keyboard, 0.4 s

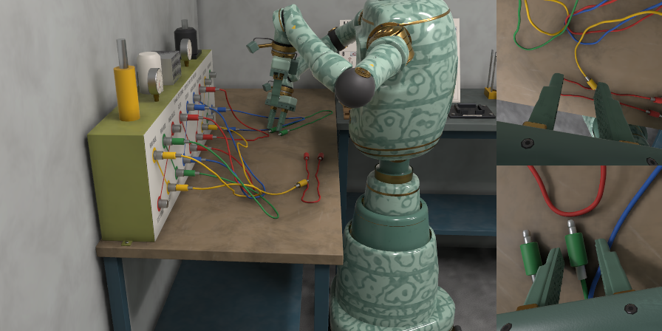R 74 747 2144, -29 90 -32, -75 0 67, 34. L 58 473 1593, -18 98 2, 12 0 99, 34. Base. Camera 1586, -1 39 92, 100 3 0

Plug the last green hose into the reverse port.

R> x34
